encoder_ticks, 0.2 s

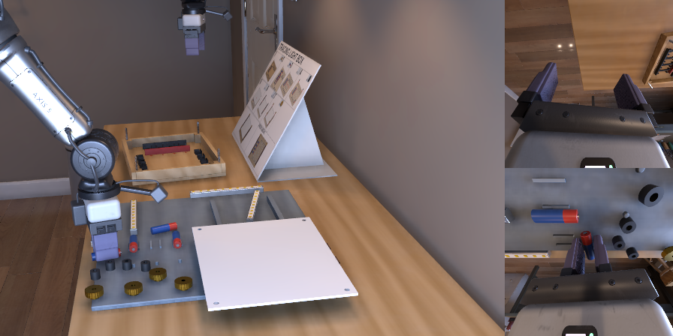R joints -8 70 -47 81 68 -36 -15, 226 -575 26, 1 0 -100, 43 -90 0, 19. L joints 71 91 -121 135 51 -57 56, 223 405 230, 0 0 -100, 0 -100 0, 94. Torso joints 641. Base. Camera 595 -1625 521, -10 95 -31, 100 9 -3
1960,2847,1519,2975,2823,1643,1873,19,2859,3080,674,3581,2623,1396,2689,94,641,0,0,2048

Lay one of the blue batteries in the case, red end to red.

1960,2847,1519,2975,2823,1643,1873,0,2859,3080,674,3581,2623,1396,2689,94,641,0,0,2048
